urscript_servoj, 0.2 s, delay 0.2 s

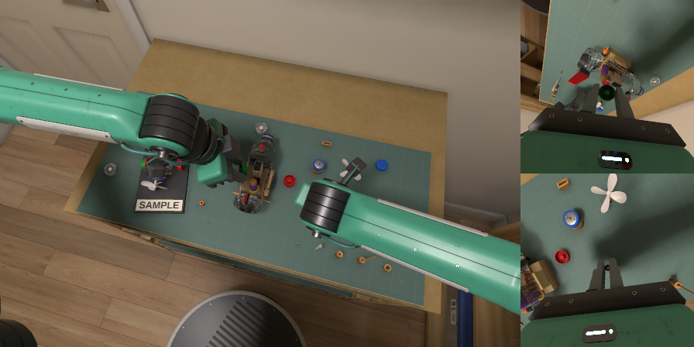R joints 90 8 -113 103 -116 69 -82, 529 62 57, 33 3 -94, 9 -100 0, 9. L joints 85 70 -95 134 -106 62 21, 463 243 151, 27 -28 -92, 71 70 0, 29. Torso joints 701. Base. Camera 306 61 700, 29 24 -93, 58 -82 -3
servoj([1.5776, 0.1444, -1.9653, 1.7924, -2.0179, 1.2032, -1.4365]) # right
rq_move(234) # right
servoj([1.4887, 1.2285, -1.6662, 2.3339, -1.8508, 1.0882, 0.3589]) # left
rq_move(188) # left
set_torso([0.701])
set_base([0.000, 0.000, 0.0000])

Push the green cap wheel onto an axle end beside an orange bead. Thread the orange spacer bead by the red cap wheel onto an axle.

servoj([1.4980, 0.1500, -1.8337, 1.6012, -1.6464, 1.2862, -1.3624]) # right
rq_move(255) # right
servoj([1.2998, 1.4285, -1.7399, 2.2559, -1.6471, 0.6637, -0.4045]) # left
rq_move(255) # left
set_base([0.000, 0.000, -0.0002])
